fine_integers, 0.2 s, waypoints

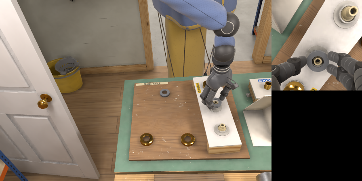R 719 -366 997, -1 0 -100, 12 -99 0, 42, tips 0 -32 177, 15 32 178, -15 33 178. Base. Camera 1328 -890 1880, -68 19 -71, 39 91 -13
71852,-36646,99695,31313,1926,-85,4220,0,-3218,17655,1517,3199,17806,-1517,3305,17786,0,0,0

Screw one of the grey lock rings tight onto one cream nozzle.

71767,-36647,98442,31323,1830,-48,2808,0,-2636,17535,1517,2815,17741,-1517,2900,17720,-6,-1,-3
